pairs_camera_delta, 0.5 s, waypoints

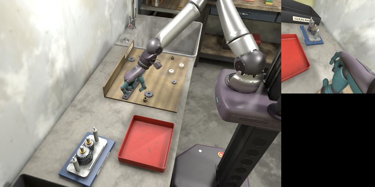R -31 -2 1051, 4 83 55, -94 21 -26, 31, tips 16 15 108, 16 79 109, 7 43 74, -10 40 66, -21 39 60. Base. Camera 1697, 1 -73 -68

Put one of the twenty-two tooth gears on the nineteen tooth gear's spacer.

position x=+74 y=-20 z=+127 rotation rx=-0.1 ry=-1.4 rz=-1.7 grip=+1 thumb thumb_x=+0 thumb_y=-1 thumb_z=+0 index index_x=+0 index_y=+0 index_z=+0 middle middle_x=+0 middle_y=+0 middle_z=+0 ring ring_x=+0 ring_y=+0 ring_z=+0 little little_x=+0 little_y=+1 little_z=-1 | base forward=+0 left=+0 turn_left=+0.0
